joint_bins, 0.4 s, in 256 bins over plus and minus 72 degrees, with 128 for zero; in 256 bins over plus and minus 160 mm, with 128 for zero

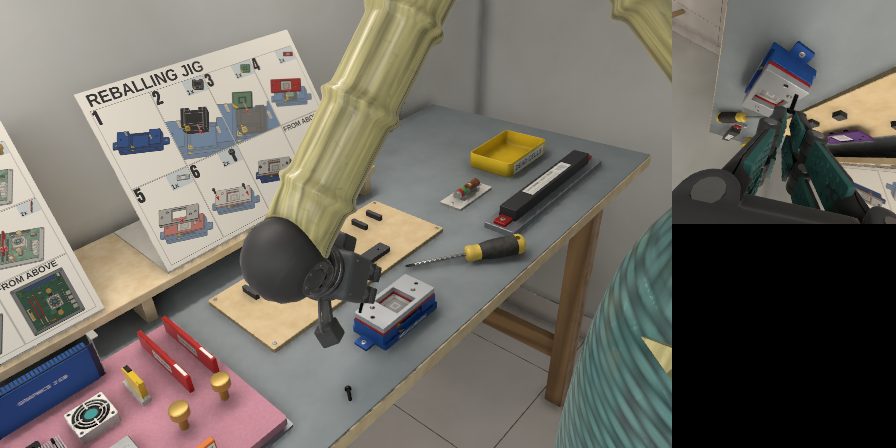R joints 140 -3 55 123 111 86 -17, 519 14 93, 33 -66 -67, 89 45 -1, 7. Torso joints 464. Camera 32 380 570, 70 -48 -53, -60 -79 -9

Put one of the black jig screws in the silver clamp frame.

130 126 127 137 115 126 126 0 128
